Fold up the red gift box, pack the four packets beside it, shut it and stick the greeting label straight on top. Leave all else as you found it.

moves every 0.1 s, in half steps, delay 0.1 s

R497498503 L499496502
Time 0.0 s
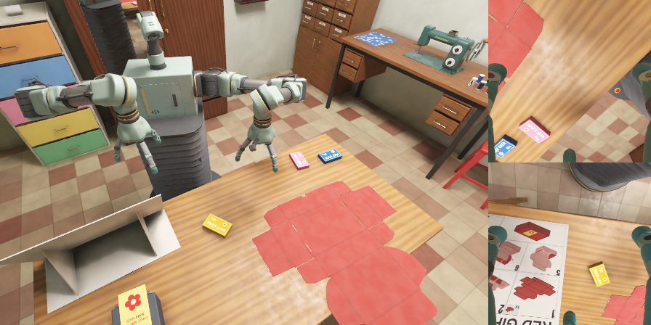C546 R422648401500600501599500515142t500418647i571541647m429541647e355605413 L520666420500600500401500485142t500582647i571459647m429459647e553630478

B500504502
B501514508
L500498502 B503527517
B504541525
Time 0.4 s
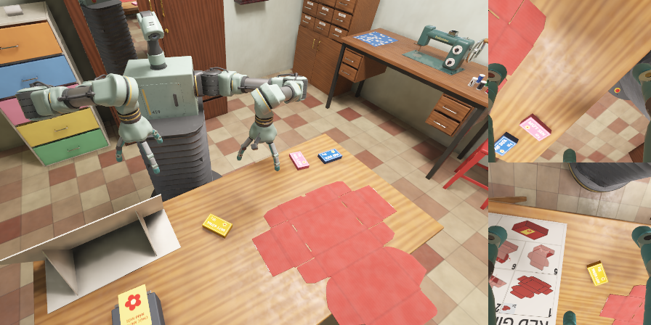C546 R425648401501600501599499516142t500418647i571541647m429541647e357605412 L522665422501600500401501483142t500582647i571459647m429459647e555630479

R515498503 B504551531
B504559535
B504561537
B504560537
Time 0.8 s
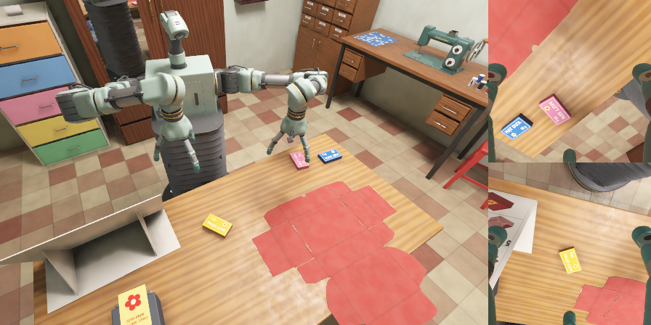C546 R458648405500600501597500525142t500418647i571541647m429541647e385605410 L553666433500600500403500474142t500582647i571459647m429459647e576630492

B504554534
B503545528
B502534521
B502520512
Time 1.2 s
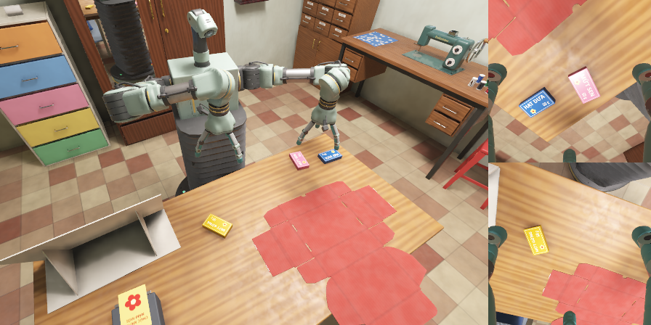C546 R488648411499600500594501533142t500418647i571541647m429541647e416605410 L580666448499600500406499466142t500582647i571459647m429459647e599630509

B502510506
B503511507
B507523514
B511537523
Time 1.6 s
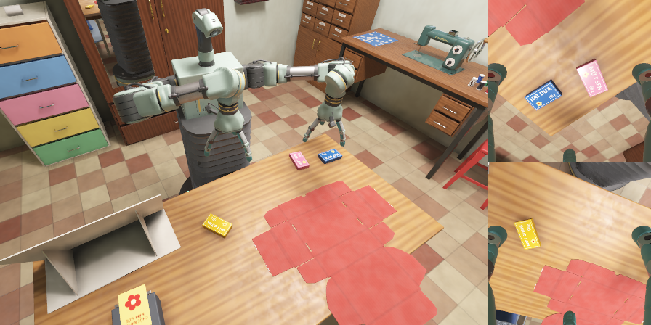C546 R494648412501600501594499535142t500418647i571541647m429541647e425605410 L585665452501600500407501464142t500582647i571459647m429459647e606629514

B514549530
B515557535
B516560536
B516559536
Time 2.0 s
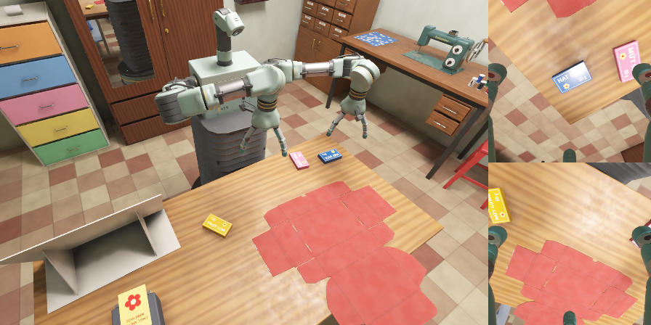C546 R527649418499600501590500543142t500418647i571541647m429541647e454605410 L614667465499600500410500456142t500582647i571459647m429459647e624630528

B515554534
B513547529
B510536522
B506523514
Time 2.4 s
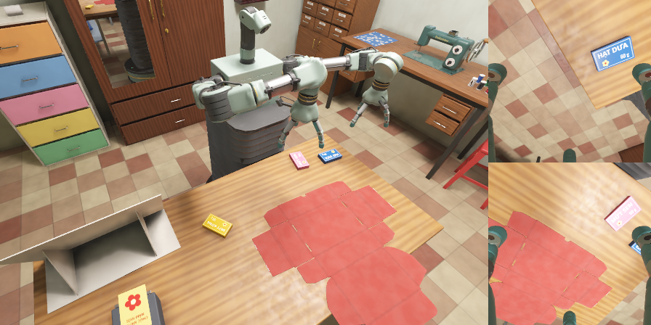C546 R556648427499600500586500551142t500418647i571541647m429541647e486605411 L639666481499600500414500448142t500582647i571459647m429459647e646630546

hold
hold
hold
hold
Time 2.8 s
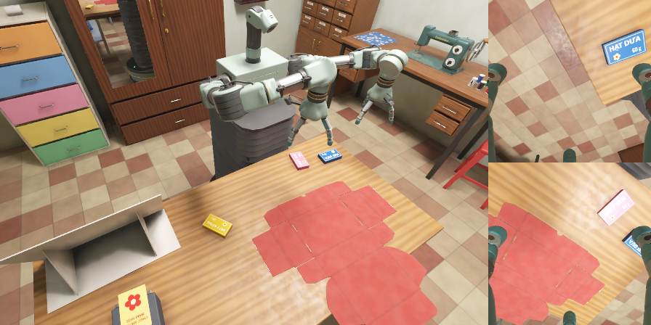C546 R561648429500600500585500553142t500418647i571541647m429541647e494605412 L643666485500600500415500447142t500582647i571459647m429459647e651629550

hold
hold
hold
hold
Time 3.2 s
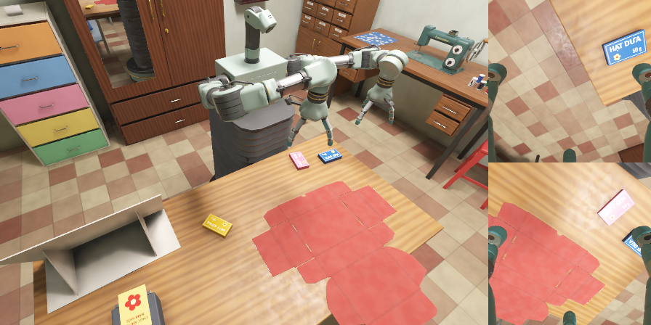C546 R562648429499600500585500553142t500418647i571541647m429541647e495605413 L644666485500600500415500447142t500582647i571459647m429459647e651630551

hold
hold
hold
hold
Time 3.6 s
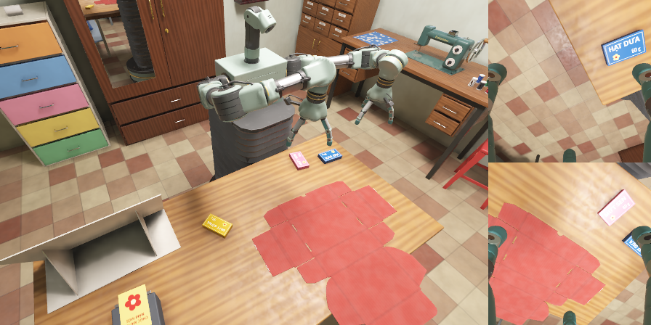C546 R561648429500600501585500552142t500418647i571541647m429541647e494605413 L643666484500600500415500447142t500582647i571459647m429459647e651630551

R498500500 L498500500
R496510501e502516500 L496510501e501514494
R496528501e502532500 L496526501e501530494
R496546501e502548500 L496544501e501546496
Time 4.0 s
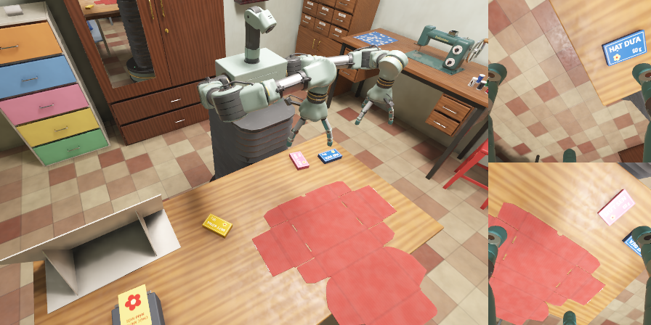C546 R561649429500600500585500552142t500418647i571541647m429541647e495605413 L643667485500600500415500447142t500582647i571459647m429459647e651630551

R496550501e502554500 L498550500e499552496
R496542501e502548501 L498542500e499548496
R496524501 L496524501
hold
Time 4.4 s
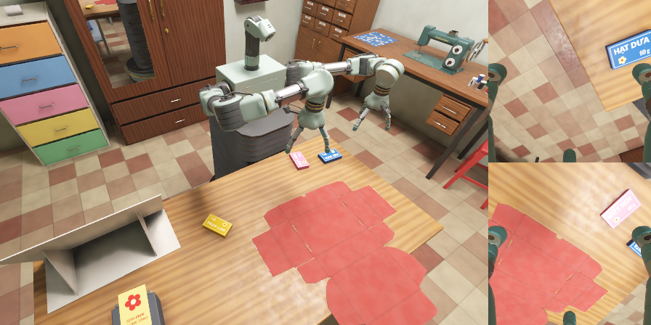C546 R561657429500600501585500553142t500418647i571541647m429541647e495613413 L643675485500600500415500447142t500582647i571459647m429459647e651638551

L496498501
hold
hold
R498500500
hold
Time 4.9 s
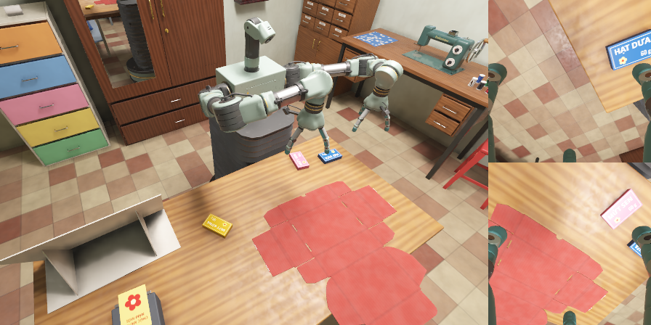C546 R561658429500600500585500552142t500418647i571541647m429541647e494614413 L643676485500600500415500447142t500582647i571459647m429459647e651640551

R498502500500494498500t500507500i494496500m506496500 L495498497498502500500t500492500i493504500m507504500
R500508498499480494500t500512500i490494500m510494500 L492500492496506501500t500488500i489506500m511506500
R501518494498460490500t500511500i490494500m510494500 L486504483495512503500t500489500i490506500m510506500
R503528487494438485500t500509499i491495499m509495499 L481510472491518506500t500491500i491505500m509505500
R504538483494422481500t500506500i491495500m509495500 L476514460488524509500t500494500i490506500m510506500
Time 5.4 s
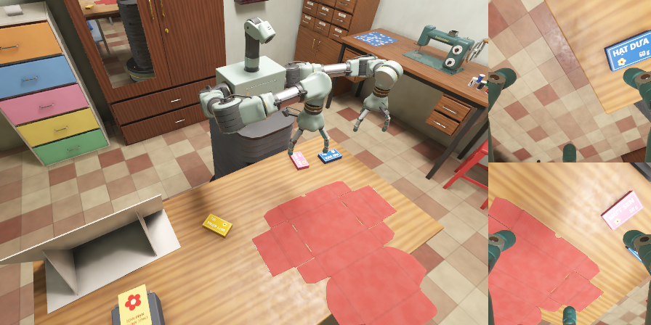C546 R562659428502600500580498560126t500429647i561535647m439535647e494616412 L643676483499600498414498449125t500571647i561465647m439465647e651640550

R506542480493412477500t500505500i490495500m510495500 L472518451484530510500t500495500i490506500m510506500
R506542482493408477500t500506500i490494500m510494500 L468518444482534512500t500495500i491506500m509506500
R506542482493408477500t500507500i490494500m510494500 L466520442480536513500t500493500i490506500m510506500
R508542482493408477500t500508500i490494500m510494500 L466520442480536513500t500492500i490506500m510506500
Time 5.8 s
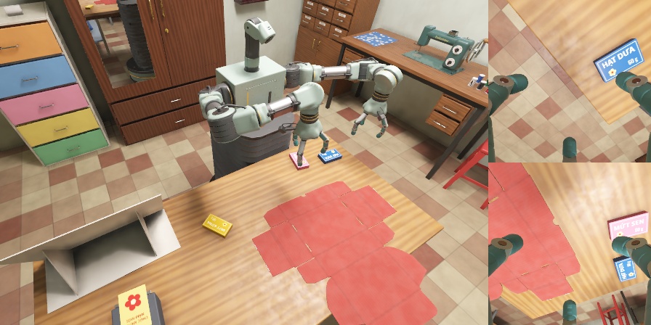C546 R563666425514599500543494590104t500437647i550529647m450529647e489622408 L639679476493599491407490464103t500563647i550471647m450471647e651644547

R508544480493408477500t500508500i490494500m510494500 L466522442480536513500t500492500i490505500m510505500
R508544480493406477500t500508500i491495500m509495500 L468522442480536513500t500492500i496502500m504502500
R508544480492406475500t500508500i496498500m504498500 L468520440480536513500t500491500i496502500m504502500
R508544480490408474500t500509500i497498500m503498500 L468520440480536513500t500491500i496502500m504502500
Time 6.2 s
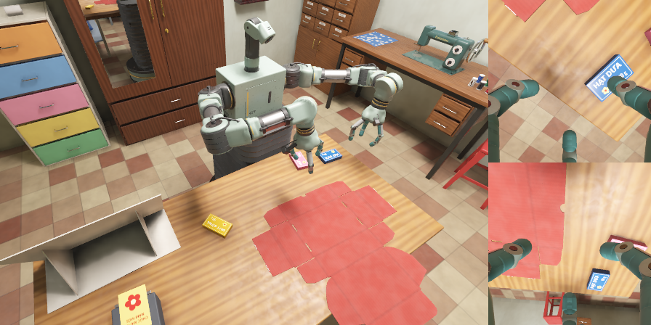C546 R565674422525597507491495599079t500447647i539522647m461522647e483630404 L633683465483597483403480485081t500554647i540477647m460477647e651649541

R508544480483410473500t500502500 L468520440480536513500i499501500m501501500
R506544480479412470500t500505499i490494498m510494498 L466522442480536513500t500494499i490506498m510506498
R506544480474414467500t500503500i499500500m501500500 L466522442480534513500t500497500i499501500m501501500
R506544480471416464500t500505500 L468524442480534513500t500494499i493504499m507504499
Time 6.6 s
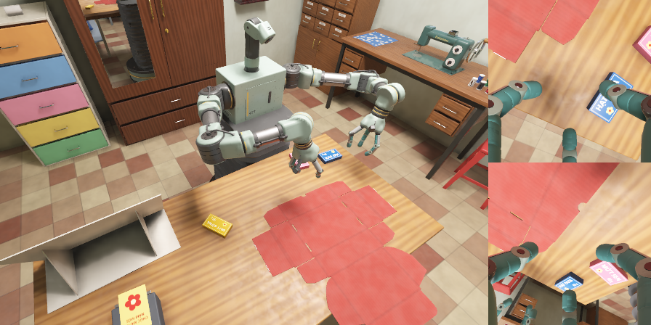C546 R567681419533593515442507581068t500453647i535520647m465520647e479638402 L628687455472593478404473508069t500544647i536479647m464479647e651653535

R508542482471416464500 L468524442478534511500t500498500i503498500m497498500
R508544480471416462500t500502500 L470528443478534511500
R508544482469416462500 L469534448476534510500
R508544480466418461500 L472542451476532510500
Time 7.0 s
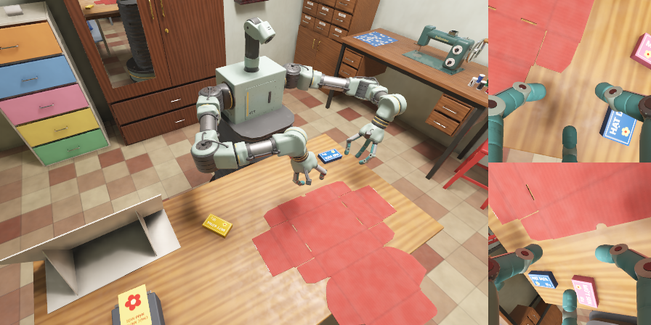C546 R569689416544588520415532542066t500458647i535521647m465520647e474647401 L623691445460588474410469530063t500541646i534480646m466480646e649658528

R506544482464420461500 L472550451475528508500
R508548482462424460500 L472552451479522507500
R508554482462430460500 L473550453
R510560479470444466500 L474544459494506501500
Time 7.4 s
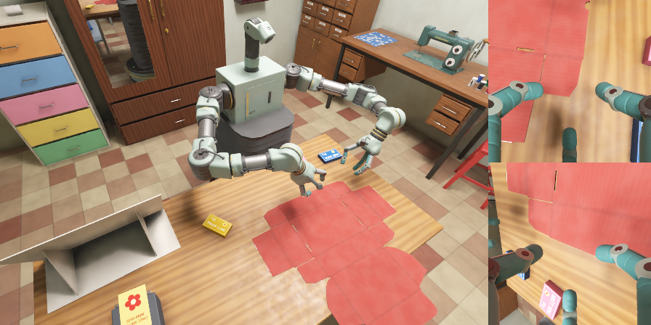C546 R571696413552581526417555494066t500458647i535521647m465521647e470656400 L619699436451582470418470549066t500541646i536479646m464479646e647666523

R511564477480464478500 L480534468
R510556481 L487522478
R506536490
R501514498 L496502499
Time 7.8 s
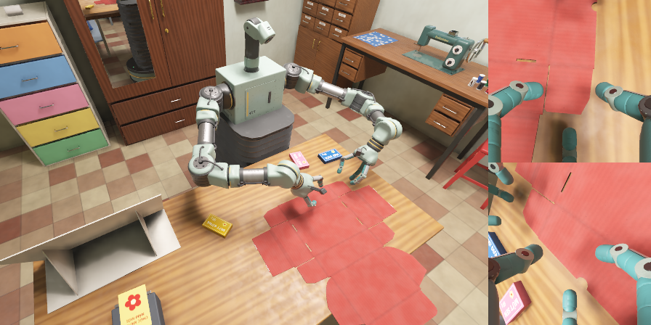C546 R573707409557577529431564466066t500458647i535521647m465521647e470664401 L615706430450581469420470552066t500541646i536479646m464479646e644670518

hold
hold
hold
hold
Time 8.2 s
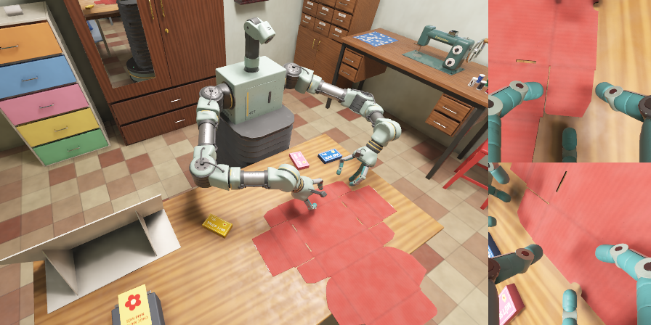C546 R574709408557576529432564466066t500458647i535521647m465521647e470666401 L615707430450581469420470552066t500541646i536479646m464479646e644670517

hold
R499496502
R499494502 L499494502
hold
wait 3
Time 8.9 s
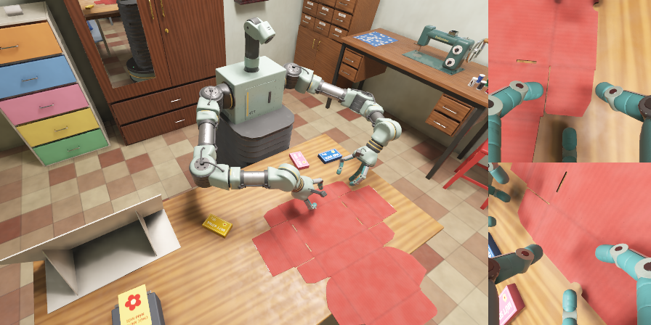C546 R574709408557577529432564466066t500458647i535521647m465521647e470665401 L615706430450581469420470552066t500541646i536479646m464479646e644670518

R499508502 L492512500
R499518504 L487526497498502500500
R499530506 L478532495
R499532506 L475526491
R499532504 L471514490e487520480
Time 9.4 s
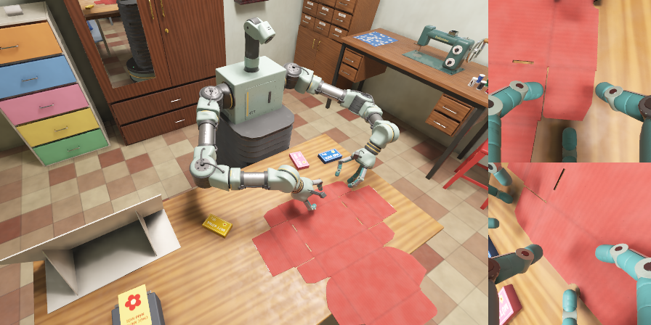C546 R574711409557577529432564466066t500458647i535521647m465521647e470667402 L613710429450581469420470553066t500541646i536479646m464479646e644672517

R499530504i501501500 L471506488
R499528506 L475504491m499500501
Ri502506501
Ri503507502m498505501 Lm502502502
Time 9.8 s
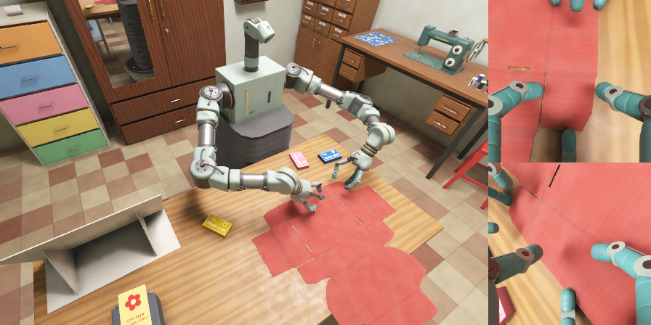C546 R574714409558576528432565465062t500458647i534514645m466516646e470669402 L610710428451581469420472553068t500541646i536479646m462477645e642674515

Ri504509503m498507502 Lm503503502
Ri505510503m497508502 Lm504503502
Ri506511504m497509502
Ri506512504m496510502 L489504496m505503502
Ri507513504m496511502 L487500495
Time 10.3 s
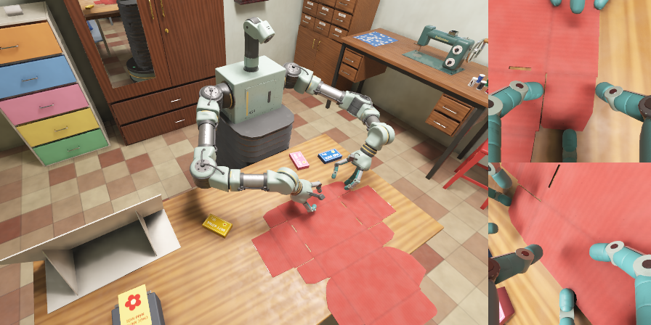C546 R574714409558576528432564465062t500458647i534514645m466516645e470669402 L610710428451582469420472552068t500541646i536479646m462478646e642673515

R501520506502500501500i508515504m496511502 L486494493
Ri508516504m496512502 L484488493m506504501
Ri509517503m496513502 L484480493m508505500
Ri509518503 L487474495m510506499
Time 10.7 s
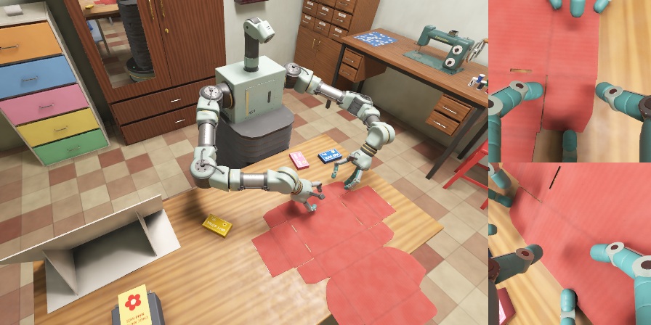C546 R574714409558576528432564466062t500458647i533515645m465517646e470669402 L609709427451582469420472552071t500541646i536479646m458476648e642673514

Ri510519503m495513502 L484466493m513507498
Ri511520503m495513502 L482462494m515509497
Ri511520503m495514502 L477460491m516509497
Ri512520502 L475460489m518510496
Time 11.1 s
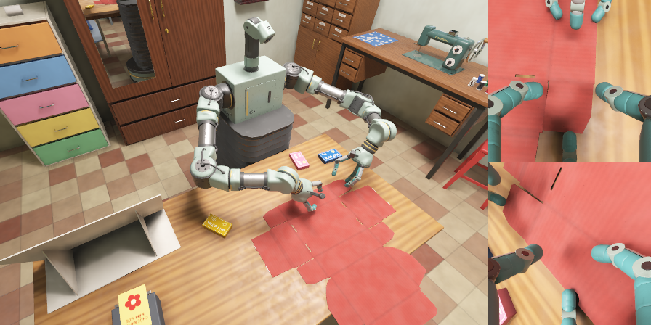C546 R574713409558576528432565465063t500458647i533517646m465519646e470669402 L609704427451582469420472552072t500541646i536479646m457475648e642670513

Ri512521502 L475470489m518510496
Ri513521502m494513501 L479482490m518510496
R497514503 L493498497m516509497
R496486501i514521501 L512512507497500507500m511506499
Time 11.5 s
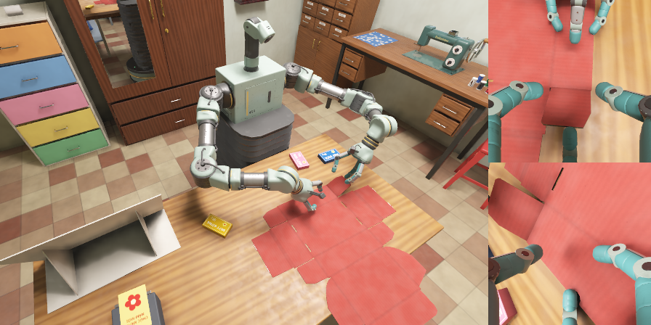C546 R574713409558576528432565465064t500458647i533518646m466520647e470668402 L607698426451582469420472552062t500541646i536479646m469483644e642667512

R508470473503506503500i514522501m493513501 L528520514494498512500m505502501
R529466430502516501500i512519500m494509501 L535524517490494519500m496497503
R552472387502526500500i507513499m499498500 L533520519485492524500m490494503
R567482363500530500500i505504499m504490499 L529522518483492524500m489494502
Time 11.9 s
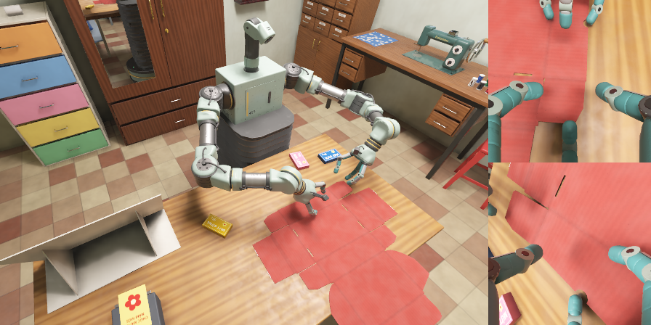C546 R577709402559577526430564469085t500458647i544537648m459532648e472666401 L611702427446577466421468552058t500541646i536479646m474485645e643670515

R568488359500532500500i493488500m505490499 L522524517483494522500m492495501
R563490366498530500500i490484500m504493499 L516528517488496517500
R556496380498528499500i491485499 L509528514491498514500
R544510406498522499500 L504520509
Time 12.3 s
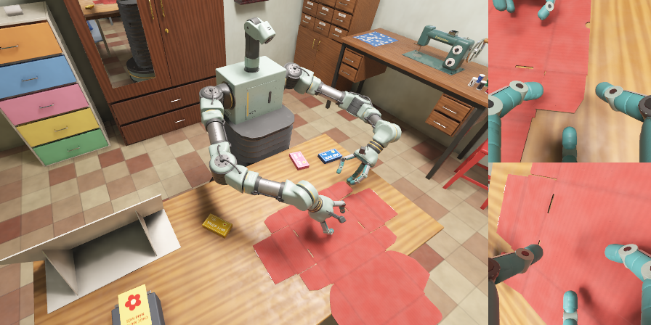C546 R588708380562577516425564482072t500458646i539527647m464522647e487663403 L614706430439567458423463553066t500541646i536479646m465480646e644678523

R530526436498518499500i498496499
R515540466i499498500
R505544485
R499532496
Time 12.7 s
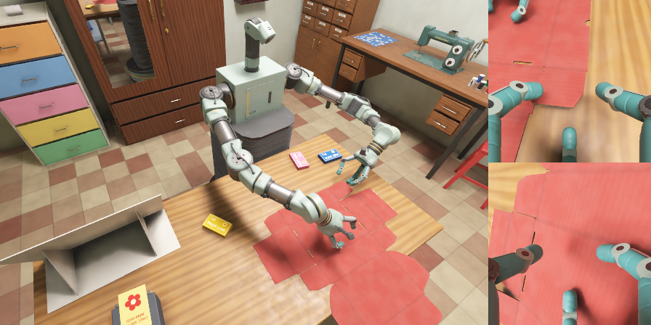C546 R594713369563577510424564489067t500458647i536520646m464520646e501664407 L615708430437564457424462553066t500541646i536479646m465479646e644681525

hold
Ri501504501 L498500500
Ri502506501m500505501
R501518504i502507502m500506502
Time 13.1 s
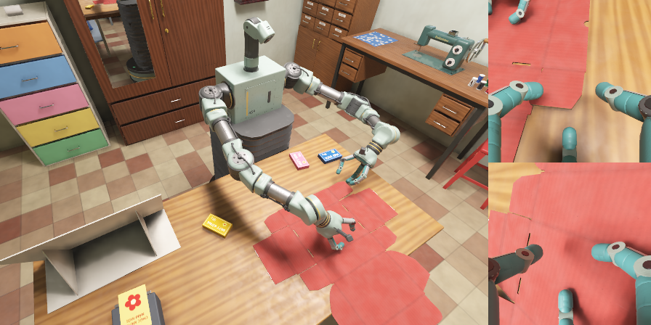C546 R594714368564576509424564489064t500458647i534516645m463515645e502665408 L615708431437564457424462553066t500541646i536479646m465479646e644681525

Ri503508502
Ri503509502m500507502
Ri504510502m500508502
Ri504511502m500509502
Ri504512503m500510503 L500500498
Ri504513503m500510503
Ri505513502m501511503
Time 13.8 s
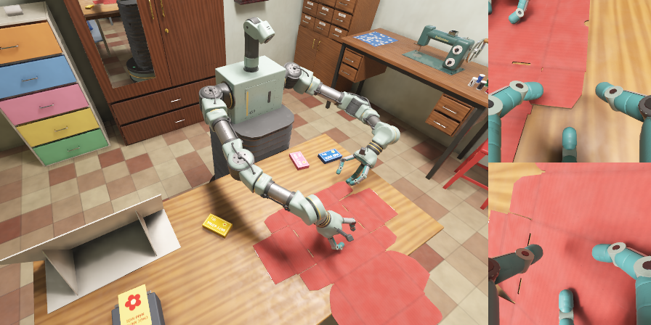C546 R594713368564576509424564489064t500458647i534517646m463516646e502665408 L615708431437564457424462553066t500541646i536479646m465479646e644681525

Ri505513502m501512502
Ri505514502m501513502
Rm501513501
Ri506514501m501514501
R499514502
R499494502i506514501m500514501
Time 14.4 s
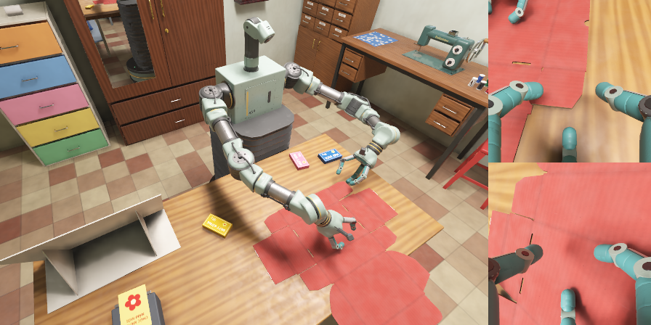C546 R594713368564576509425565489065t500458647i535519647m464518647e502664408 L615708431437564457424462553066t500541646i536479646m465479646e644681525

R498482499500508502500
R498476490500520502500
R496478482501536504500i505508500
R499484478499546504500i502505499m501506499
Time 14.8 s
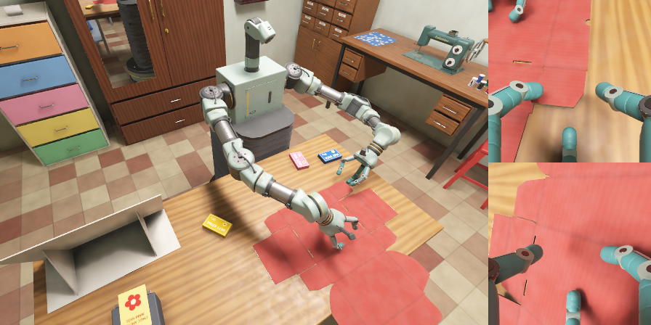C546 R595711368563577508423564492074t500458647i538528648m465528648e501663407 L615709430437564457424461553066t500541646i536479646m465479646e644681525

R503488477499552504500i499495499m500494499
R504494474499552506500i496490499m500490499
R503504479501544504500i496489500m499490500
R503518485500530502500m500494500
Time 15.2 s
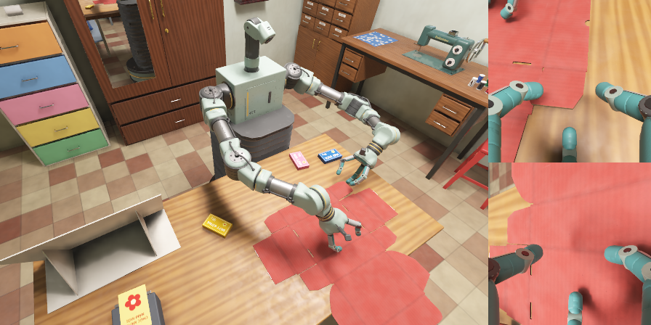C546 R595709363561579490422561513073t500458647i539528647m465527647e499660406 L615708430437564457424462553066t500541646i536479646m465479646e644681525

R499532494500516502500m500497500 L493498497500498500500
R498538500 L483496490498494500500
R499530502 L473496482498490500500
L468496477498488500500
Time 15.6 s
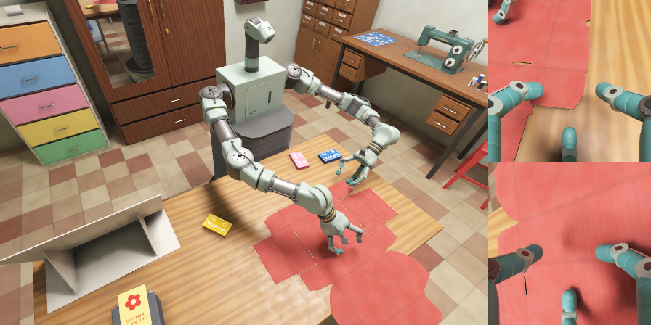C546 R596713360557580482424560524066t500458647i535520647m464519646e501661407 L614708430437564456424462552066t500541646i536479646m465479646e644681525

R499522502500500500500 L469500474499488502500
Ri500505501m500505501 L469500472499486502500
R500520502i500506501m500506501 L466500477499484502500
Rm500507502 L461498480499484502500
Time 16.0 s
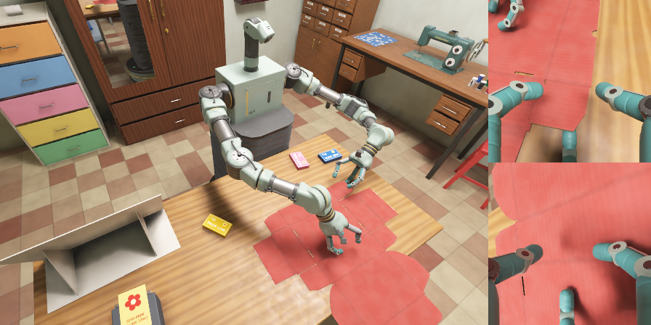C546 R595713360557580482424560524064t500458647i535517646m464516646e501662407 L609708426440563451421462547066t500541646i536479646m465479646e642683524

Ri501508501 L458496487499482502500e489526498
Rm500508502 L457496490499482502500
Ri501509501m500509502 L453498490499482502500
Ri500509502m499510502 L452498487497482503500
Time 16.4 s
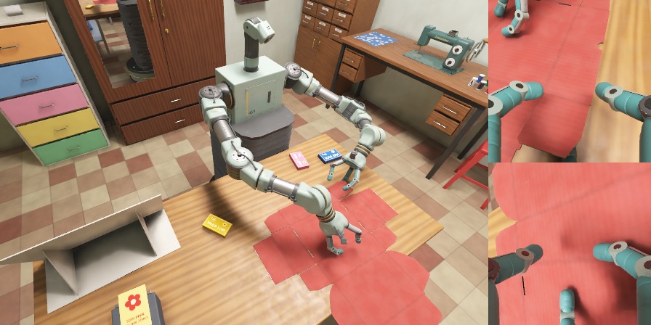C546 R595713360558580482424560524065t500458647i536517646m465517645e501662407 L603708423444562445417461540066t500541646i536479646m464479646e641687523

Ri500510502 L449500483499484502500
Rm499510502 L448498479499486502500
Ri500510502m499510502 L455484474498490500500m501502500
Rm499511502 L468460468498492500500m503504500
